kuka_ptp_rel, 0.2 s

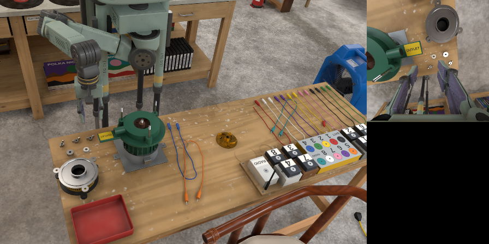R joints 107 108 -67 114 -64 102 26, 505 -280 199, 0 0 -100, -20 -98 0, 46. Torso joints 613. Base. Camera 1357 -430 998, -62 38 -69, 41 90 13

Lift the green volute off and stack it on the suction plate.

PTP_REL {A1 -6.60, A2 1.51, A3 4.08, A4 -2.00, A5 2.52, A6 3.31, A7 -9.85}
